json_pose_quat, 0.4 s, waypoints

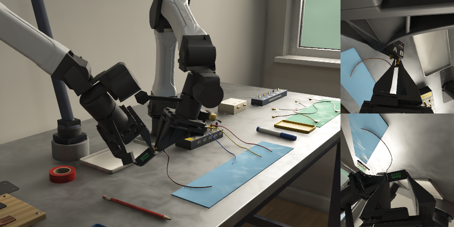R 276 12 69, -5 67 -74, -44 -68 -59, 44. L 259 78 70, -22 -22 -95, -88 47 9, 11. Camera 920 -605 417, -65 71 -27, 74 67 0
{"right": {"position": [0.276, 0.012, 0.069], "rotation": [0.346, -0.911, 0.201, 0.103], "gripper": 0.044}, "left": {"position": [0.259, 0.078, 0.070], "rotation": [0.151, 0.511, -0.845, 0.039], "gripper": 0.011}}

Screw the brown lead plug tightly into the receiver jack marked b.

{"right": {"rotation": [0.347, -0.911, 0.201, 0.103], "gripper": 0.034}, "left": {"position": [0.258, 0.078, 0.070], "rotation": [0.133, 0.476, -0.866, 0.074], "gripper": 0.000}}
